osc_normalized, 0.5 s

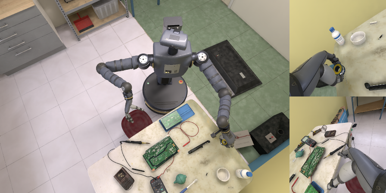R 500 -285 913, 47 67 -57, 65 -70 -28, 96, tips 15 -12 123, 21 101 126, 4 106 125, -12 106 122, -29 105 102. L 700 325 845, 7 2 -100, -76 -64 -7, 34, tips 15 -23 124, 23 -71 125, 7 -73 125, -10 -43 56, -22 -42 51. Base. Camera 851 -197 2137, -38 -2 -93, 3 100 -4

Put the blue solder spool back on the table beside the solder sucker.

[0.000, 0.000, 0.000, 0.000, 0.000, 0.000, -1.00, 0.000, 0.000, 0.000, 0.000, 0.000, 0.000, 0.000, 0.000, 0.000, 0.000, 0.000, 0.000, 0.000, 0.000, 0.000, -0.003, -0.003, -0.374, 0.000, 0.000, 0.000, 0.56, -0.004, 0.097, 0.024, 0.005, -0.042, 0.008, 0.002, -0.045, 0.016, 0.000, 0.000, 0.000, 0.000, 0.000, 0.000, 0.000, 0.000, 0.000]
